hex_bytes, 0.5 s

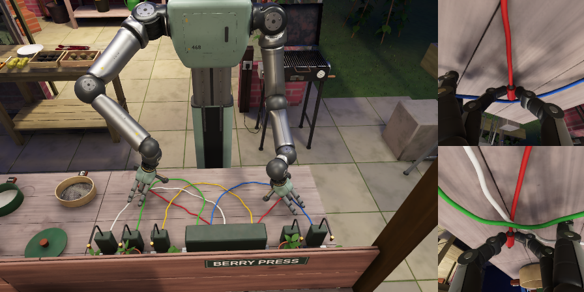R -340 997 793, -33 94 8, -23 0 -97, 9, tips 0 -15 144, 23 84 143, 0 12 147, -23 87 141. L 270 1003 747, 27 94 20, -59 0 81, 9, tips 0 15 144, 23 -88 140, 0 -12 146, -23 -89 140. Base. Camera 1037, 0 69 73, 100 1 0

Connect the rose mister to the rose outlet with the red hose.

58951D72467985647EFFF8008127F88008008008007E07EB80082B7DD6F583C6799BF886BF2FFE80083981E8008678318007A3837800804809800800800
